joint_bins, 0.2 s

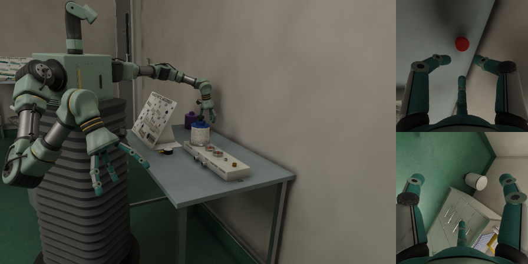R joints 29 34 0 124 102 -152 118, 504 -349 190, 53 0 -85, 70 -56 44, 142, tips 0 -82 147, 71 41 147, -71 41 147. L joints 84 81 -103 61 -109 73 55, 402 739 102, 14 18 -97, -8 98 17, 50, tips 0 33 146, 28 -16 146, -28 -16 146. Torso joints 403. Base. Camera 951 -920 547, -34 89 -29, 93 37 5

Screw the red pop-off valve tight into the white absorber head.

128 127 128 128 127 128 127 255 128 128 128 128 128 128 128 128 128 122 127 123 117 145 116 143 90 128 128 128 128 128 128 128 128 128 128 128 128 128
